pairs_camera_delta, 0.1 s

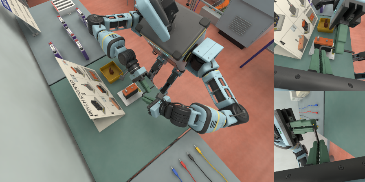R 61 -3 686, 54 83 10, -41 16 90, 4. L 44 40 659, -63 -29 73, 74 -52 43, 4. Base. Camera 810, -1 -42 -91

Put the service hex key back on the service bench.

R: position x=+0 y=+0 z=+0 rotation rx=+0.0 ry=+0.1 rz=+0.4 grip=+14 | L: position x=+0 y=+0 z=+0 rotation rx=+0.0 ry=-0.1 rz=+0.0 grip=-4 | base forward=+0 left=+0 turn_left=+0.0
